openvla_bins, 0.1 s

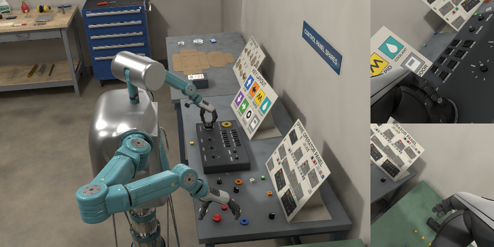R 112 312 1356, 6 85 53, 100 -8 2, 96, tips 15 -12 123, 21 106 124, 4 106 125. L 133 -10 2295, 6 85 52, -99 -2 15, 26, tips 15 -26 125, 24 -66 126, 6 -67 126. Base. Camera 1304, -6 -85 -53

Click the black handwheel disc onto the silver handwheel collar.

128 128 128 128 128 128 255 128 128 128 128 128 128 128 128 128 128 130 129 128 128 128 58 128 127 127 128 128 128 128 128 127 128 128 128
